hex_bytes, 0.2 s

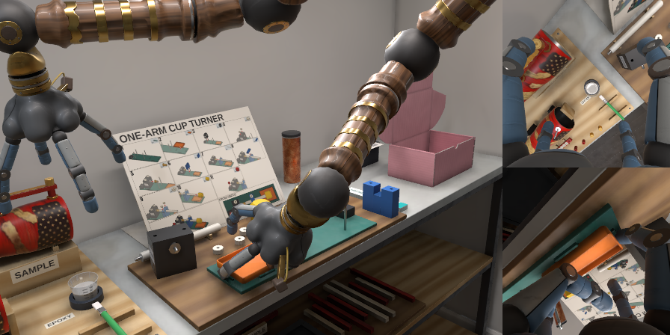R -21 474 824, -43 71 55, -53 -70 48, 18, tips 0 34 121, 69 5 179, 0 72 179, -65 -3 179. L -361 268 789, 2 97 25, 76 -18 62, 195, tips 0 110 179, 110 0 179, 0 -110 179, -110 0 179. Base. Camera 515, -2 32 95, 100 5 0

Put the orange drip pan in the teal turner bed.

800800800800800800E8C8008008007B280A7E78008008008007A57F8800800800800800800000800800800800800800800800800800800800800800800
